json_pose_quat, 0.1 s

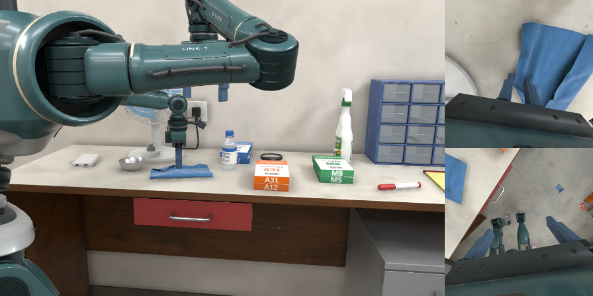R 380 -172 395, 0 0 -100, 0 -100 0, 110. L 591 178 123, 2 2 -100, -61 -79 -3, 22. Base. Camera -247 -827 469, 71 67 -22, 69 -72 1
{"right": {"position": [0.380, -0.172, 0.395], "rotation": [0.000, 1.000, 0.000, 0.000], "gripper": 0.110}, "left": {"position": [0.591, 0.178, 0.123], "rotation": [0.012, -0.947, 0.322, -0.005], "gripper": 0.022}, "base": [0.000, 0.000, 0.000]}

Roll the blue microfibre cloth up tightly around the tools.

{"left": {"position": [0.591, 0.178, 0.130], "rotation": [0.012, -0.947, 0.321, -0.006]}}
